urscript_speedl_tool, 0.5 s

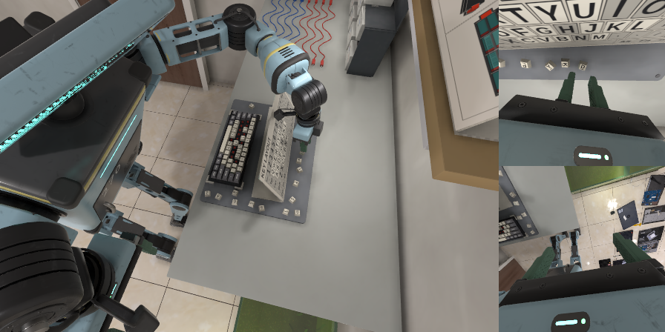R -188 434 17, 0 100 0, -24 0 -97, 110. L 176 706 458, 13 99 -6, 45 0 89, 26. Base. Camera 770, -1 88 47, 100 1 0

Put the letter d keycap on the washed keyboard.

speedl(in_tool([0.000, 0.000, 0.000, 0.00, 0.00, 0.00]), a=5) # right
rq_move(0) # right
speedl(in_tool([0.000, 0.001, 0.016, 0.01, 0.01, 0.12]), a=5) # left
rq_move(195) # left
set_base([0.000, 0.000, 0.000])
